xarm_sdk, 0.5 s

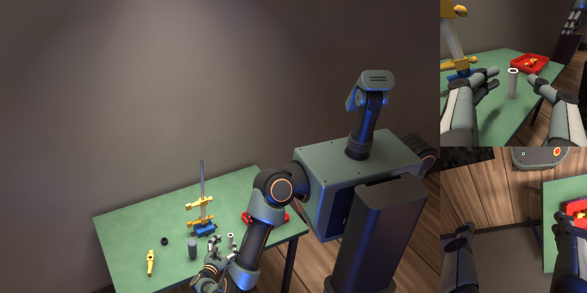R 401 -201 154, 0 0 -100, 0 100 0, 126, tips 0 -75 146, 12 74 147, -12 74 147. L 318 289 90, 75 -65 -11, -66 -75 0, 46, tips 0 32 145, 12 -31 146, -12 -32 146. Base. Camera -681 652 1422, 74 -25 -62, -32 -95 0
right.set_servo_cartesian([400.5, -201.2, 153.8, -180.0, -0.1, -180.0])
right.set_gripper_position(850)
right.move_thumb(0.0, -74.9, 145.6)
right.move_index(11.5, 73.6, 146.7)
right.move_middle(-11.5, 73.6, 146.7)
left.set_servo_cartesian([317.6, 289.1, 90.0, -179.3, -83.8, -41.8])
left.set_gripper_position(310)
left.move_thumb(0.0, 31.7, 145.1)
left.move_index(11.5, -31.1, 146.4)
left.move_middle(-11.5, -31.7, 146.1)
base.move(0.0, 0.0, 0.0)

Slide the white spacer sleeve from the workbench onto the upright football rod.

right.set_servo_cartesian([400.5, -201.4, 153.7, -180.0, -0.1, -180.0])
left.set_servo_cartesian([345.2, 265.3, 64.5, -179.4, -83.8, -41.7])
left.set_gripper_position(209)
left.move_thumb(0.0, 24.1, 145.1)
left.move_index(11.5, -22.3, 146.4)
left.move_middle(-11.5, -24.1, 146.1)
